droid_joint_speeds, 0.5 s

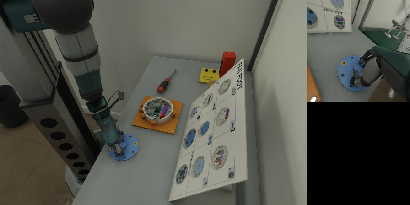R joints 72 93 118 -72 27, 183 -294 8, 29 -2 -96, -6 -100 1, 17, tips 17 24 106, 17 69 108, 6 44 74. Torso joints 856. Base. Camera 248 -704 632, 11 69 -71, 98 -21 -5

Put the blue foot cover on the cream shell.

[0.00, 0.03, -0.03, 0.01, 0.00, 0.89, 0.002, 0.012, 0.000, 0.000, -0.010, -0.001, 0.000, 0.000, 0.000, 0.000, 0.000, 0.000, 0.000]
